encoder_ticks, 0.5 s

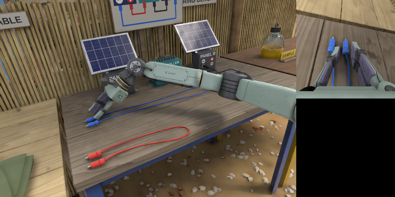R joints 18 78 -73 75 -83 58 -47, 846 373 34, 14 75 -64, 97 1 23, 28. Torso joints 567. Base. Camera 142 442 412, 82 -35 -45, -44 -90 -10
2250,2940,1215,2899,1105,2707,1508,28,567,0,0,2048

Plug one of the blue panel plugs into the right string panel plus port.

2239,2935,1208,2887,1097,2696,1503,0,567,0,0,2048
